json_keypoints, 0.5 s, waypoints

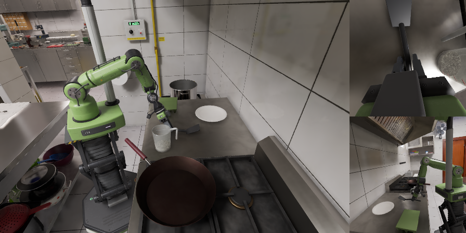R 182 434 24, 44 27 -85, 83 -48 28, 27. Camera 986 81 672, -76 36 -54, 45 89 -4
{"arm": {"points": [128.5, 400.9, 126.3, 162.3, 445.3, 17.5, 201.5, 422.5, 30.6]}}

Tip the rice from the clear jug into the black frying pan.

{"arm": {"points": [124.3, 397.7, 141.3, 157.5, 442.0, 32.0, 198.8, 417.2, 45.9]}}
